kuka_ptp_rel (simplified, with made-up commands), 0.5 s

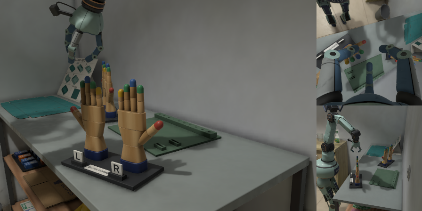R joints 25 9 105 25 86 -79, 357 -53 337, -16 51 -84, 71 65 26, 54, tips 0 -36 146, 30 18 146, -30 18 147. Torso joints 313. Base. Camera 24 -882 372, 59 78 -22, 79 -61 -3

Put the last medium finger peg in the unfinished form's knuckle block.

PTP_REL {A1 1.35, A2 -4.51, A3 -2.98, A4 -0.41, A5 7.33, A6 2.03}
GRIP(59.3)
SET_index({index_x 1.7, index_y -0.4, index_z 0.0})
